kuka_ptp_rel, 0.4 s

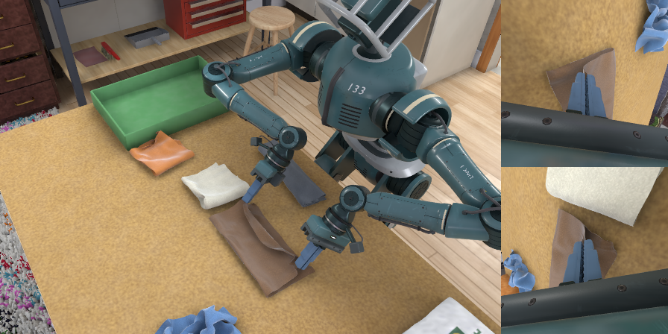R joints 86 9 -99 116 -137 96 172, 423 28 47, 65 -1 -76, -69 -44 -58, 2. L joints 101 78 -120 139 -143 61 150, 417 279 45, 65 -1 -76, 73 -30 62, 2. Torso joints 279. Base. Camera 871 787 999, -37 -62 -69, -86 51 1

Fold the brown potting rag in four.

R: PTP_REL {A1 -3.20, A2 -0.25, A3 0.09, A4 0.40, A5 -3.84, A6 1.95, A7 -0.20}
R: GRIP(4.0)
L: PTP_REL {A1 -2.82, A2 0.62, A3 -0.31, A4 0.98, A5 -4.85, A6 -0.35, A7 2.25}
L: GRIP(3.2)
